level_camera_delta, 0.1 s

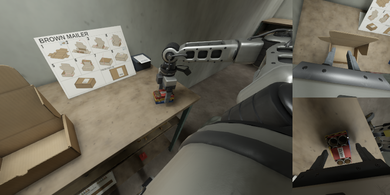R 89 376 407, -3 100 -1, 19 0 -98, 88. L -412 104 100, -26 87 43, 86 0 52, 36. Base. Head -40 45. Camera 415, 0 70 71, 100 0 0

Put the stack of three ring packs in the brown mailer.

R498513499505500479500 L500500500 B500500500
